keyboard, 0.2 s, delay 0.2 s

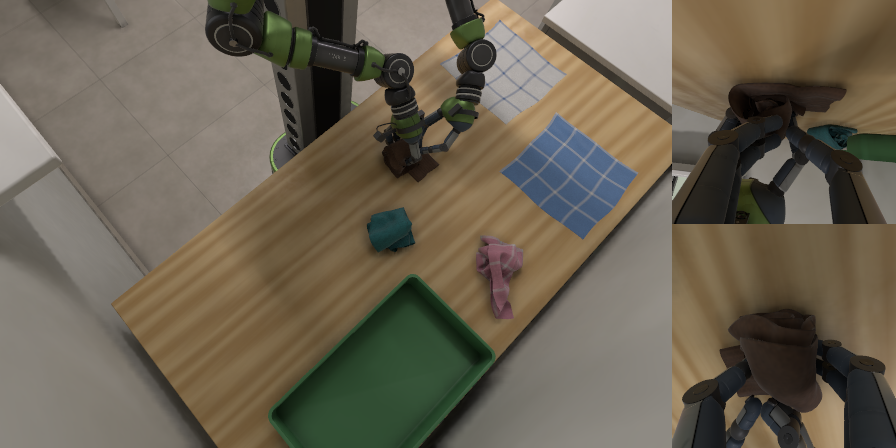R 180 949 530, 7 99 -11, -51 13 85, 43, tips 0 -30 145, 12 30 147, -12 31 147. L 226 920 535, -67 60 -44, 55 0 -84, 4, tips 0 11 146, 12 -10 147, -12 -10 147. Base. Camera 1750, 1 94 33, 100 -1 0

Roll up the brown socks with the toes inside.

R> x39 thumb 0 15 -7 index 0 -12 -4 middle 0 -12 -4
